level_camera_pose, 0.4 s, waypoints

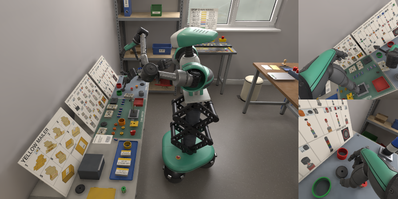R -259 887 1605, -38 92 -8, -21 0 98, 42, tips 15 8 124, 15 86 126, 6 44 74, -10 40 66, -21 39 59. L -153 522 1366, 0 100 0, 100 0 -6, 96, tips 15 12 123, 21 -106 124, 4 -106 125, -13 -107 122, -28 -104 102. Base. Camera 942, -1 55 84, 100 1 0
R435722651462592492479500598042t500500500i500500500m500500500r500500500l500500500 L462630592500600500600500494096t500500500i500500500m500500500r500500500l500500500 B500500500

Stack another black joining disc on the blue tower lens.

R433732651462592492479500598043i500499500
